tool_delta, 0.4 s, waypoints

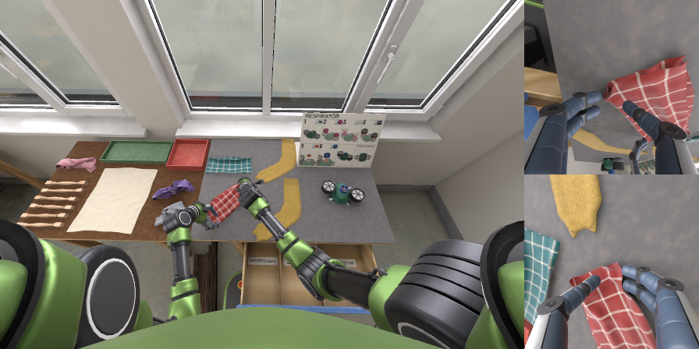R -69 854 448, 3 95 32, 43 28 -86, 29, tips 0 -24 145, 12 23 147, -12 23 146. L -220 854 296, 40 92 6, -14 0 99, 29, tips 0 24 145, 12 -23 147, -12 -23 146. Base. Head 0 57. Camera 1651, 0 84 54, 100 0 0

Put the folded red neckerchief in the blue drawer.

R511481438479498540501t500500500i500500500m500500500 L482503436516511541499t500500500i500500500m500500500 B500500500
